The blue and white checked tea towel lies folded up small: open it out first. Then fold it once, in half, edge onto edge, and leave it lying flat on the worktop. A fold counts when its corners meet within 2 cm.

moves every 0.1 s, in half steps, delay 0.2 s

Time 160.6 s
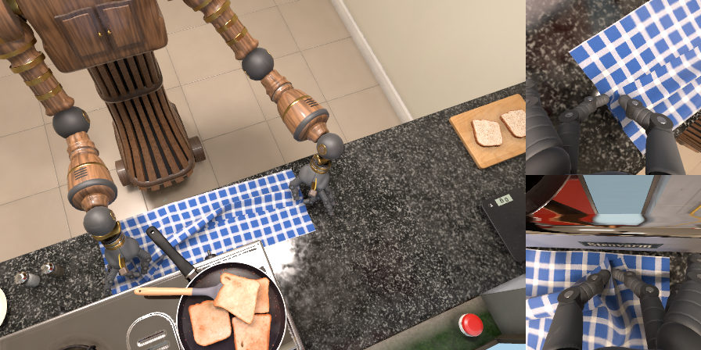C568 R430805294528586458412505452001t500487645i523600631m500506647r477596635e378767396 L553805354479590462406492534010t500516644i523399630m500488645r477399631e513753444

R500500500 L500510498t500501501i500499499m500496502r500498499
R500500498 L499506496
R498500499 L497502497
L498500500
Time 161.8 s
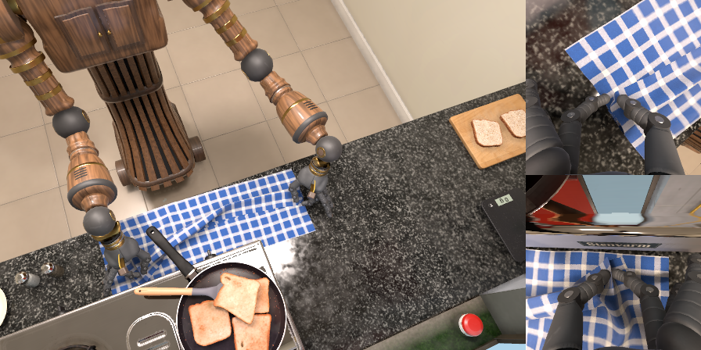C568 R429805294528586458412505452001t500487645i523600631m500506647r477596635e378767396 L552808353479590463407492535007t500514645i523398629m500488647r477399630e513754444

L502500501t500495500m500505500
L504500499t500495500m500505500
Lt500494500m500506500
Lt500498499m500507499
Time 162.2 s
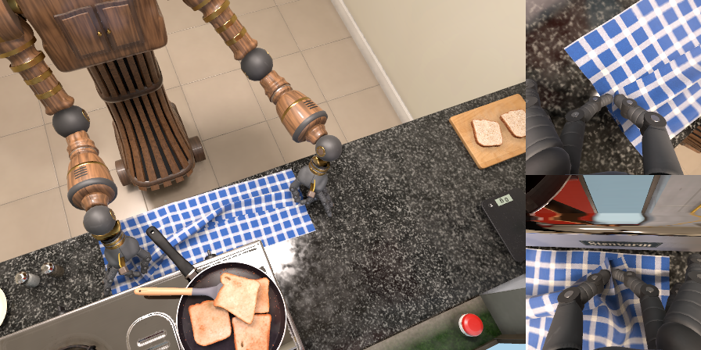C568 R430804295528586458412505452001t500487645i523600631m500506647r477596635e378767396 L552808354479590463407492535000t500510645i523398629m500492647r477399630e513754444

L499500502t500495498m500507497
Lt500487494i500503503m500517491r500501501
Lt500481491i500506505m500526486r500504503
L498500499t500479489m500529483r500507506
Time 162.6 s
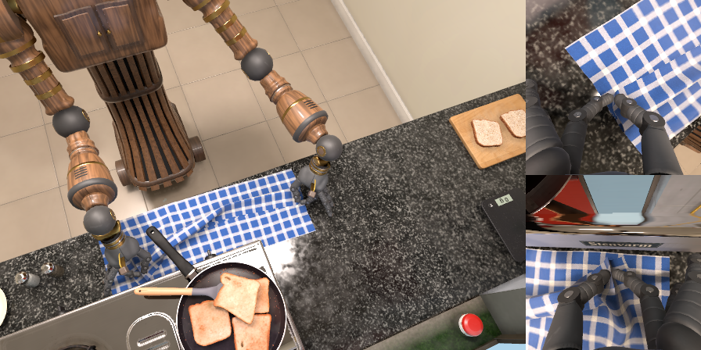C568 R429804295528586458412505452001t500487645i523600631m500506647r477596635e378767396 L553808354479590463407492535000t500510646i523398629m500493648r477399630e513753444

R498498500 Li500506505r500507506
L499500502i500506505
R500498500 Li500507505r500507505
R500500500 Li500507505r500507505
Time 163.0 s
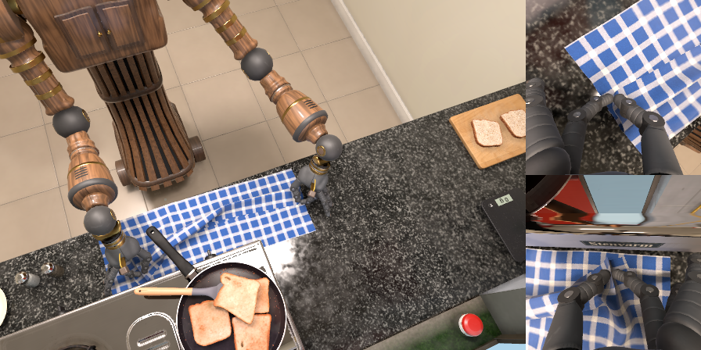C568 R430804295528586458412505452001t500487645i523600631m500506647r477596635e378767396 L553808354479590463407493535000t500509646i523404635m500493648r477403634e513754444

Li500506504
R498500499 Li500506504r500507505
hold
L498502499
